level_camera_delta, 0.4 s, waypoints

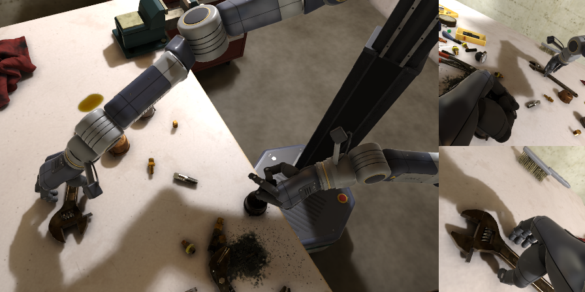R -287 756 306, 0 100 0, -97 0 -25, 55, tips 15 11 124, 21 82 126, 4 82 126, -13 82 122, -28 84 109. L 133 669 323, -73 50 47, 54 0 84, 0, tips 21 -44 80, 18 -48 125, 6 -44 75, -10 -40 66, -23 -39 59. Camera 773, 7 86 51, 100 -8 0

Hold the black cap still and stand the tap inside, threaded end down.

R500432500500500500499t500501500i500500500m500500500r500500500l500500500 L500500500500500500500t500499501i499500500l500500500
